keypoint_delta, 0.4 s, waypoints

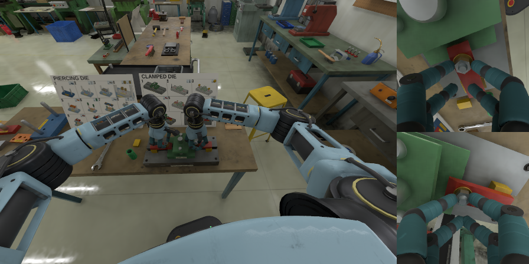R -5 521 328, 3 100 -8, 94 0 33, 13, tips 18 -14 130, 19 14 130, -19 5 130, -19 -5 130. L -170 521 347, -8 100 3, -34 0 -94, 20, tips 19 18 132, 19 -18 131, -19 -15 131, -19 15 130. Base. Camera 623, 0 79 61, 100 0 0

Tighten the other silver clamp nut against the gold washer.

R500500500507500507485500493t501526486i497462474m500466471r500534471 L500500497510500485490500503t500504500i500497500m500494500r500505501 B500500500
